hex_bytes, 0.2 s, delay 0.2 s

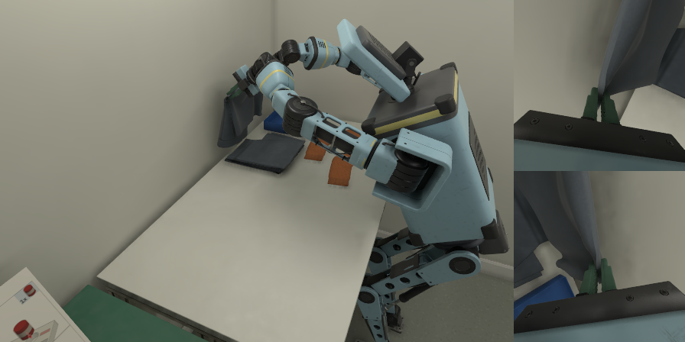R -15 530 1546, -69 65 32, -59 -76 27, 8. L -113 521 1351, -71 64 31, 58 77 -27, 8. Base. Camera 839, -1 55 84, 100 2 0

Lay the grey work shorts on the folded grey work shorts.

7E77DE890800800800F4082282C88F800800800EF7800800800
